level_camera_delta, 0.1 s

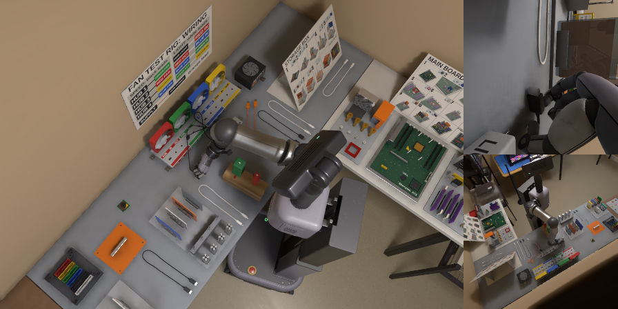R -83 1635 557, -59 81 3, -21 -11 -97, 13, tips 14 22 90, 14 57 91, 5 37 62, -9 34 55. Base. Camera 2443, 4 93 36, 100 -5 0

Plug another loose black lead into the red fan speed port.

R504498513500500500503t500498501i500503501m500500500r499500500 B500500500
